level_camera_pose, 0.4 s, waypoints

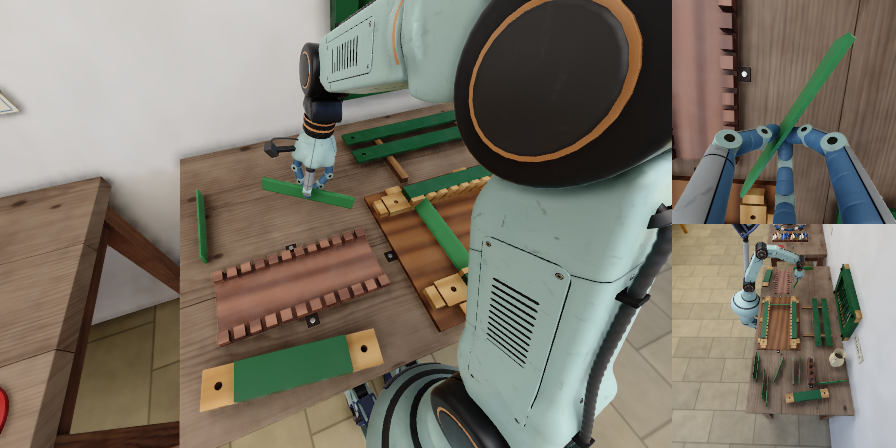R -63 427 406, -19 98 -9, 10 11 99, 4, tips 0 -13 145, 6 5 143, -6 5 144. Base. Head -20 54. Camera 520, 0 81 58, 100 0 0
R484607352481598491510511599004t500500500i500500500m500500500 B500500500 E500500

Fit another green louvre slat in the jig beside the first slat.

R521607348462591483541533585000t500511494i490493494m511492493
